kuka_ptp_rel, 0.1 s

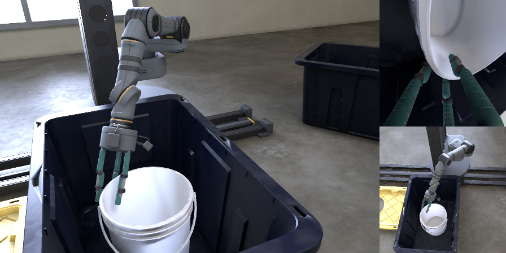R joints 37 93 69 79 -11 -1 24, -189 -554 200, -34 -42 -84, 64 -76 12, 47. Torso joints 179. Camera -221 -1277 774, 32 83 -46, 93 -38 -2

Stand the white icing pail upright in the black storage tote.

PTP_REL {A1 0.03, A2 0.04, A3 -0.29, A4 0.38, A5 0.01, A6 -0.15, A7 0.09}
GRIP(87.3)
